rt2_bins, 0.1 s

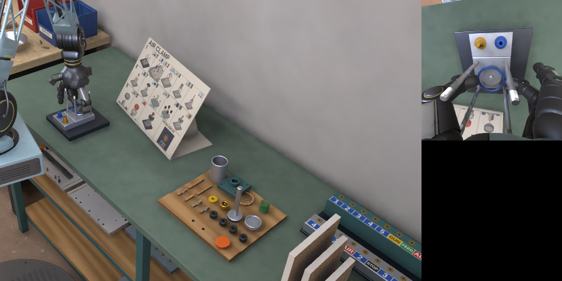R 428 317 68, 1 -10 -99, -9 99 -10, 48, tips 0 -37 161, 30 95 176, 0 34 162, -30 95 176. Camera -98 -1224 1187, 48 63 -61, 84 -54 10

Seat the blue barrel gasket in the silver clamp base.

0 129 128 125 128 128 128 199 128 128 128 128 128 128 128 128 128 128 128 128
